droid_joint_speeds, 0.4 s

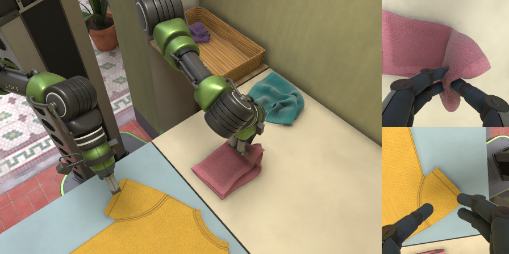R joints -7 -30 128 -23 -64 -144, 331 -229 113, 0 0 -100, -91 42 0, 33, tips 0 -26 145, 12 24 147, -12 24 146. L joints -30 23 68 -46 -105 -76, 552 51 96, 3 12 -99, 18 98 13, 3, tips 0 13 145, 12 -6 147, -12 -7 147. Torso joints 746. Base. Camera 683 -412 776, -33 51 -79, 84 54 0

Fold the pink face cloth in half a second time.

[0.00, 0.00, 0.00, 0.00, 0.00, 0.00, 0.74, 0.000, 0.000, 0.000, 0.000, 0.000, 0.000, 0.000, 0.000, 0.000, -0.03, -0.01, 0.02, -0.01, -0.01, 0.07, 1.00, 0.000, 0.000, 0.000, 0.000, 0.000, 0.000, 0.000, 0.000, 0.000, 0.000, 0.000, 0.000, 0.000]
